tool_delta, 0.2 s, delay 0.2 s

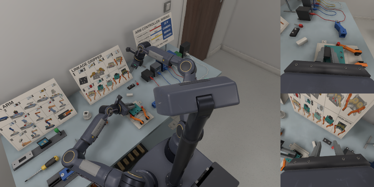R -115 817 928, -46 88 10, 22 1 97, 41. L -117 949 695, 63 54 55, 65 1 -76, 19. Base. Camera 1007, -5 76 65, 100 6 0

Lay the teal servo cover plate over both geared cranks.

R500500500 L496500502500500500481 B500500500
